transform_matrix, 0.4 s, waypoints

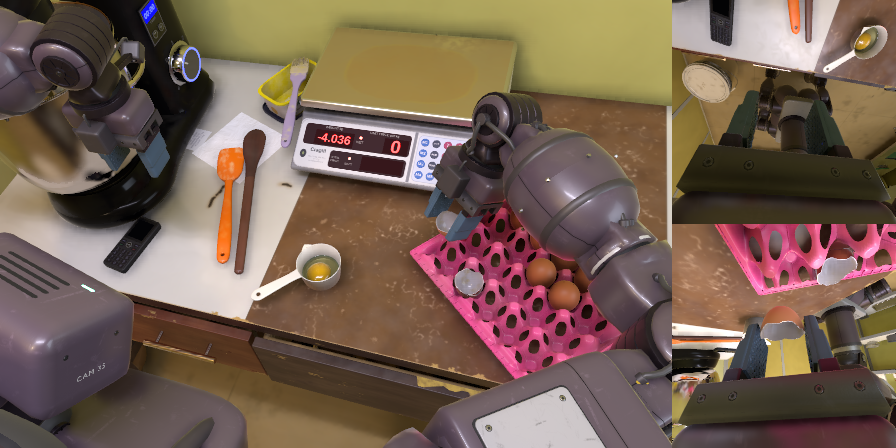R 669 -236 113, -37 34 -86, -68 -73 0, 42. L 558 158 286, 0 0 -100, 0 -100 0, 52. Camera 150 -321 818, 54 28 -80, 30 -95 -13
right matrix: 0.634 -0.678 -0.372 0.669 -0.585 -0.735 0.344 -0.236 -0.506 0.000 -0.862 0.113; gripper: 0.042
left matrix: 1.000 -0.002 0.002 0.558 -0.002 -1.000 -0.002 0.158 0.002 0.002 -1.000 0.286; gripper: 0.052

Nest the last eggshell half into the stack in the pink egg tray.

right matrix: 0.643 -0.663 -0.384 0.646 -0.570 -0.748 0.339 -0.305 -0.512 0.001 -0.859 0.120
left matrix: 1.000 -0.002 0.003 0.558 -0.002 -1.000 -0.001 0.158 0.003 0.001 -1.000 0.286
